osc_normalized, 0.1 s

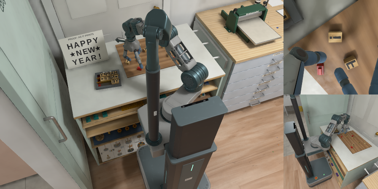R 570 97 81, 0 0 -100, 21 -98 0, 30, tips 0 -25 157, 124 0 138, 0 24 158, -124 0 138. Base. Camera -624 350 1206, 60 -15 -78, -30 -95 -5

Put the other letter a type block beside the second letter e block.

[0.097, -0.152, 0.001, -0.005, -0.001, 0.067, 0.64, 0.000, 0.000, 0.000, 0.000, 0.000, 0.000, 0.000, 0.000, 0.000, 0.000, 0.000, 0.000, 0.000, 0.000, 0.000]
